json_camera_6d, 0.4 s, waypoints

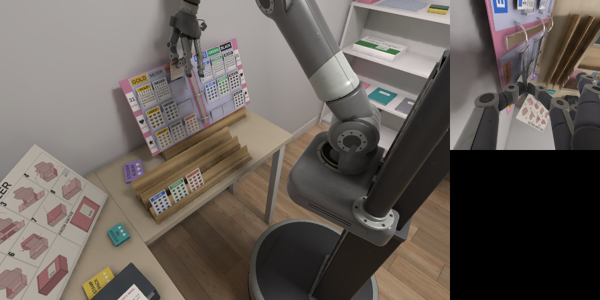R -180 -333 982, -31 80 51, 70 55 -45, 0, tips 0 -11 176, 30 106 171, 0 9 178, -30 105 171. Base. Camera 1558, -3 -73 -68
{"arm": {"position": [-0.180, -0.333, 0.982], "rotation": [0.645, -0.211, 0.734, 0.698, 0.554, -0.454], "gripper": 0.000, "thumb": [0.000, -0.011, 0.176], "index": [0.030, 0.106, 0.171], "middle": [0.000, 0.009, 0.178], "ring": [-0.030, 0.105, 0.171]}, "base": [0.000, 0.000, 0.000]}

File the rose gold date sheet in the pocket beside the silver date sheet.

{"arm": {"position": [-0.182, -0.327, 0.990], "rotation": [0.646, -0.211, 0.734, 0.697, 0.555, -0.454], "gripper": 0.000, "thumb": [0.000, -0.009, 0.174], "index": [0.030, 0.105, 0.171], "middle": [0.000, 0.003, 0.176], "ring": [-0.030, 0.105, 0.171]}, "base": [0.000, 0.000, 0.000]}
